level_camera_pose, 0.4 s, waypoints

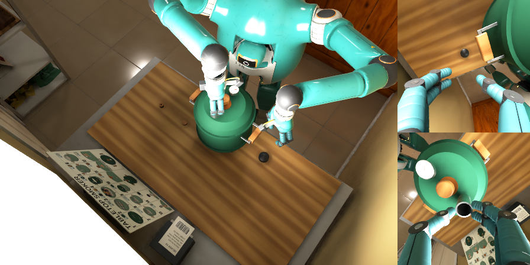R -1 886 517, -1 100 -1, 12 -1 -99, 29, tips 0 -24 145, 12 22 146, -12 22 147. L 207 986 453, 1 100 0, -41 0 91, 45, tips 0 32 146, 12 -30 147, -12 -30 146. Base. Camera 2087, -6 90 42, 100 6 0
R500721379499600499512499401029t500500500i500500500m500500500 L552746363501600500459500591045t500500500i500500500m500500500 B500500500

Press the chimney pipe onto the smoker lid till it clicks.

R500719379499600500512500401003t500511498i500492498m500490498
